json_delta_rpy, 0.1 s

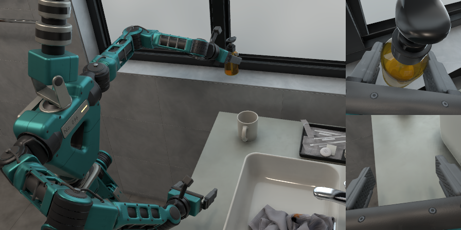R 486 0 99, 13 91 -40, 99 -15 -1, 94. L 444 638 200, 43 70 -58, 85 -52 0, 62. Camera 803 -792 1063, -33 72 -61, 93 34 -11

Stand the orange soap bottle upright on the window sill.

{"left": {"position": {"x": -0.2, "y": 0.6, "z": -5.9}, "grip": 0.56}}
